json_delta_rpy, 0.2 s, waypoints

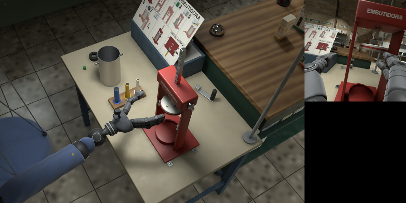R 901 -166 230, 83 53 17, 51 -85 13, 142, tips 0 -80 177, 15 91 178, -15 78 178. Base. Camera 848 -966 1387, 5 58 -81, 100 0 5

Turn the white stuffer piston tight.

{"arm": {"position": {"x": 11.6, "y": 16.2, "z": -8.2}, "rotation": {"roll": 2.4, "pitch": -1.4, "yaw": -0.4}, "thumb": {"thumb_x": 0.0, "thumb_y": -1.2, "thumb_z": -0.2}, "index": {"index_x": 0.0, "index_y": -3.5, "index_z": 0.5}, "middle": {"middle_x": 0.0, "middle_y": 0.3, "middle_z": 0.0}}}
